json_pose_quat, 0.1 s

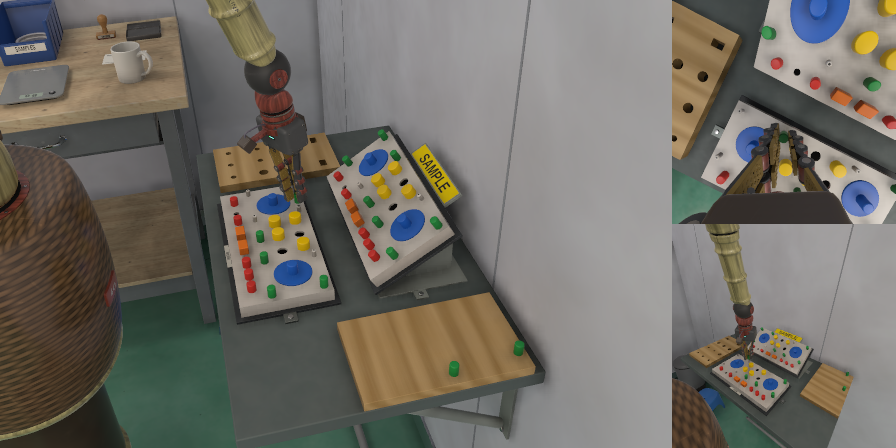R 499 327 81, 11 9 -99, 64 -77 0, 13. Base. Camera 547 -825 848, 2 80 -60, 100 -6 -4
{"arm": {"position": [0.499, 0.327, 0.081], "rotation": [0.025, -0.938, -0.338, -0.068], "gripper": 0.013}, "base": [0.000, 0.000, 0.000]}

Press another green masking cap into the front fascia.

{"arm": {"position": [0.499, 0.328, 0.079], "rotation": [0.026, -0.938, -0.338, -0.069], "gripper": 0.000}}
